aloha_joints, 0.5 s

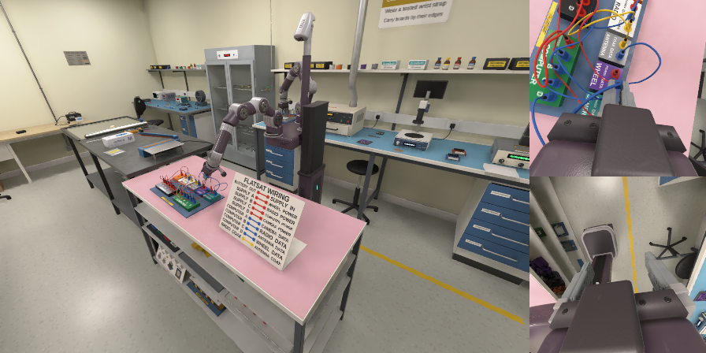R joints 19 -19 44 110 0 45 -19, 309 -273 312, 0 0 -100, 0 -100 0, 94. L joints 86 51 31 64 -125 -49 57, 229 654 135, 62 -2 -79, 8 -99 8, 12. Torso joints 860. Base. Camera -842 1335 773, 58 -67 -47, -77 -64 -3
[1.504, 0.883, 0.536, 1.115, -2.175, -0.850, 0.996, 0.13, 0.332, -0.329, 0.770, 1.918, 0.001, 0.783, -0.332, 1.00, 0.860, 0.000, 0.000, 0.000]

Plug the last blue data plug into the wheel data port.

[1.468, 1.004, 0.517, 1.023, -2.233, -0.810, 0.914, 0.00, 0.332, -0.329, 0.770, 1.918, 0.000, 0.783, -0.333, 1.00, 0.860, 0.000, 0.000, 0.000]
